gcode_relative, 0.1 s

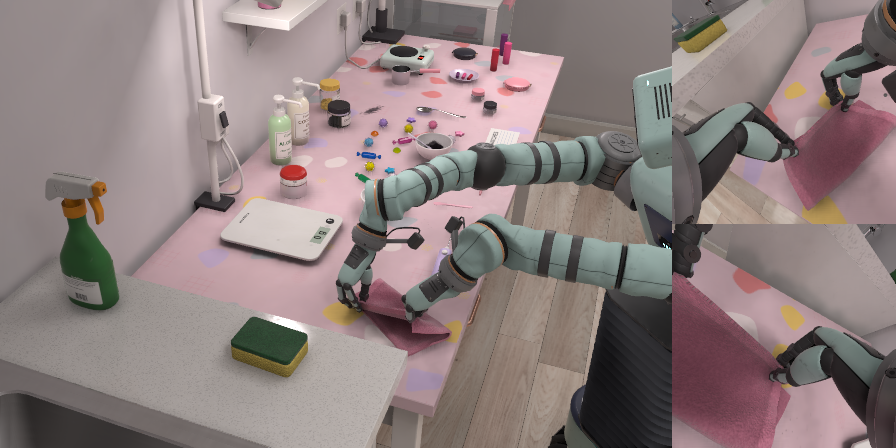R 819 -144 17, -15 2 -99, 96 25 -14, 0, tips 12 31 106, 18 43 106, 3 41 107. L 768 -27 69, -13 -38 -92, -98 -9 17, 0, tips 13 -32 106, 14 -43 106, 5 -38 53. Camera 1295 818 917, -34 -76 -56, -92 40 1

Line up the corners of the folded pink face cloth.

T1 M100 (thumb) -0.2 1.4 -0.3
T2 G91 G1 X0.0 Y0.0 Z0.0 A0.0 B0.0 C0.0 S0.5
